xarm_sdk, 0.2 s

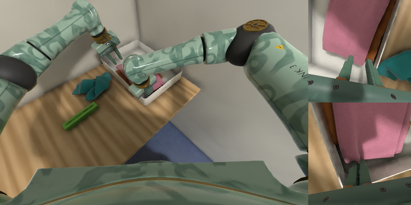R 475 23 36, 20 -11 -97, 65 -73 22, 4. L 651 176 101, 12 -21 -97, -64 73 -24, 30. Base. Camera 163 -2 484, 50 -2 -87, -3 -100 0
right.set_servo_cartesian([475.3, 22.6, 36.2, 167.2, -4.2, 42.5])
right.set_gripper_position(32)
left.set_servo_cartesian([651.2, 175.5, 100.6, -166.2, -3.0, -139.4])
left.set_gripper_position(232)
base.move(0.0, 0.0, 0.0)

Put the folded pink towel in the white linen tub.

right.set_servo_cartesian([472.2, 24.0, 33.9, 170.4, -3.9, 42.2])
right.set_gripper_position(148)
left.set_servo_cartesian([651.1, 175.6, 100.5, -166.2, -3.0, -139.4])
